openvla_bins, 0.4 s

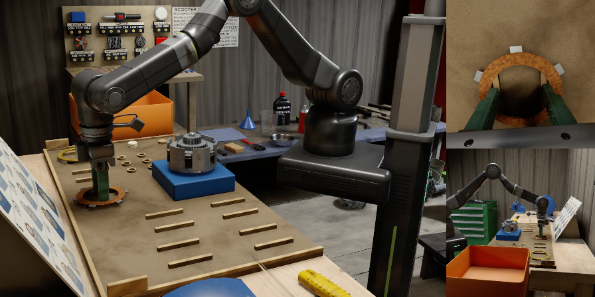R -267 92 1096, -2 95 32, 42 30 -86, 54. Base. Camera 1357, 2 -95 -32

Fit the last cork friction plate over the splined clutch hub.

147 80 122 128 128 128 131 128 128 128
